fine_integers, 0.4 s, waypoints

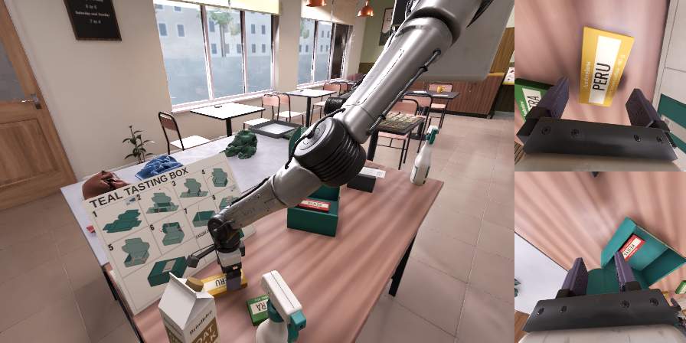R 267 -174 243, 0 0 -100, -69 72 0, 45. L 451 469 48, 4 4 -100, 71 -70 0, 92. Base. Camera 165 884 613, 36 -82 -44, -92 -39 -3
26705,-17385,24280,-11713,29128,7,4453,45113,46860,4758,-28755,-12078,-750,9219,0,0,0

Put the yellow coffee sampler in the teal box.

26704,-17403,24287,-11713,29129,5,4453,44961,46972,1558,-28756,-12073,-743,7765,0,-1,-4
